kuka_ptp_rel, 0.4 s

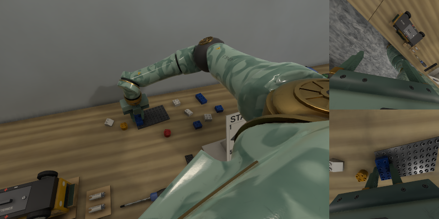R joints 79 41 -104 80 -119 74 44, 502 -271 26, 0 0 -100, -38 -92 0, 31. L joints 3 139 6 110 164 -91 45, 369 375 427, 0 0 -100, 0 -100 0, 110. Torso joints 368. Base. Head -45 50. Camera 107 -54 600, 46 -45 -77, -71 -71 0

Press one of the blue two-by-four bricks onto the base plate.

R: PTP_REL {A1 1.57, A2 0.98, A3 -0.16, A4 2.12, A5 -0.05, A6 1.60, A7 -0.24}
R: GRIP(45.5)
L: PTP_REL {A1 0.72, A2 -0.21, A3 -0.37, A4 0.45, A5 -0.09, A6 -0.07, A7 0.06}
